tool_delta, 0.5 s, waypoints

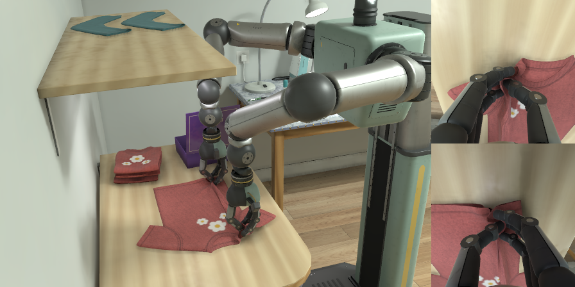R -44 725 1308, -1 100 0, 96 0 28, 0, tips 0 -7 145, 23 -7 142, 0 11 148, -23 -2 144. L 42 727 1018, 1 100 -1, -96 1 -27, 0, tips 0 8 144, 23 9 142, 0 -10 148, -23 -1 145. Base. Camera 750, -2 41 91, 100 5 0

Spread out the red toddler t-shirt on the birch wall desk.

R495500466500500500499t500521487i500499499m500482493r500495497 L508501466500500500499t500479488i500501499m500516493r500507496 B500500500
